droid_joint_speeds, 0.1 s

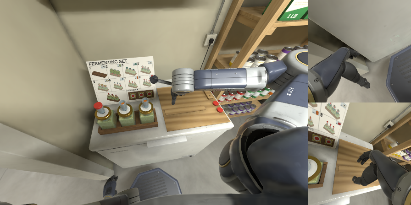R joints 51 100 -92 122 62 -92 103, 436 -214 1056, 0 0 -100, 86 -52 0, 52, tips 15 13 124, 24 80 125, 6 80 125, -10 41 66, -22 39 60. L joints 87 -21 7 52 56 -50 -139, 171 236 521, 0 0 -100, -100 1 0, 96, tips 15 12 123, 21 -106 124, 4 -106 125, -13 -107 122, -28 -104 102. Torso joints 628. Base. Head -14 52. Camera 105 -20 1483, 60 -15 -79, -25 -97 0

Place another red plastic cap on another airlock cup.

[0.74, -0.23, -0.33, 0.03, -0.41, 0.37, -0.31, 0.45, 0.000, 0.000, 0.000, 0.000, 0.000, 0.000, 0.000, 0.000, 0.000, 0.000, 0.000, 0.000, 0.000, 0.000, 0.000, 0.00, 0.00, 0.00, 0.00, 0.00, 0.00, 0.00, 0.00, 0.000, 0.000, 0.000, 0.000, 0.000, 0.000, 0.000, 0.000, 0.000, 0.000, 0.000, 0.000, 0.000, 0.000, 0.000, 0.000, 0.000, 0.000, 0.00, 0.00, 0.00]
